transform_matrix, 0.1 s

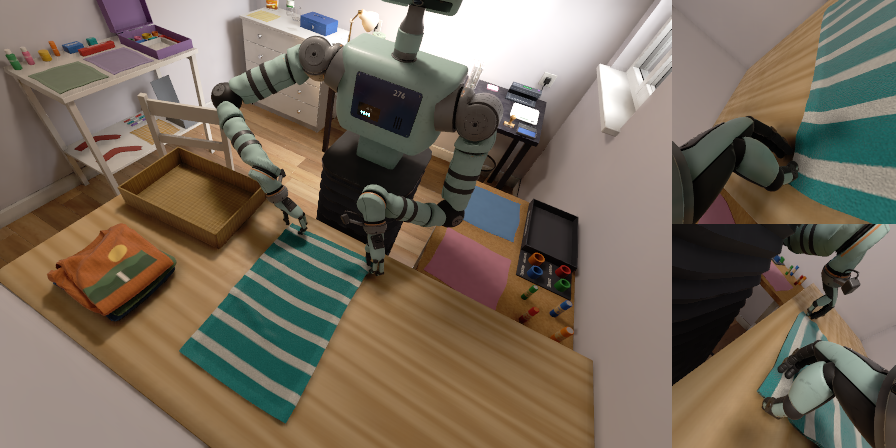R 316 -122 17, 0 0 -100, 4 100 0, 38, tips 13 16 104, 18 65 105, 4 67 105. L 318 151 17, 0 0 -100, -66 -75 0, 14, tips 14 -31 101, 18 -55 103, 4 -61 104. Base. Camera 875 227 794, -62 -23 -75, -48 87 12
right matrix: -0.999 0.037 0.001 0.316 0.037 0.999 -0.002 -0.122 -0.001 -0.002 -1.000 0.017; gripper: 0.038; thumb: 0.013 0.016 0.104; index: 0.018 0.065 0.105; middle: 0.004 0.067 0.105
left matrix: 0.750 -0.662 -0.003 0.318 -0.662 -0.750 0.003 0.151 -0.004 0.000 -1.000 0.017; gripper: 0.014; thumb: 0.014 -0.031 0.101; index: 0.018 -0.055 0.103; middle: 0.004 -0.061 0.104
base: 0.000 0.000 0.000

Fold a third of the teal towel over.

right matrix: -0.999 0.038 0.000 0.316 0.038 0.999 -0.003 -0.124 0.000 -0.003 -1.000 0.018; gripper: 0.041; thumb: 0.013 0.013 0.104; index: 0.018 0.066 0.105; middle: 0.004 0.066 0.105
left matrix: 0.746 -0.665 -0.004 0.319 -0.665 -0.746 0.003 0.154 -0.005 0.000 -1.000 0.018; gripper: 0.036; thumb: 0.012 -0.013 0.104; index: 0.018 -0.065 0.105; middle: 0.004 -0.065 0.105
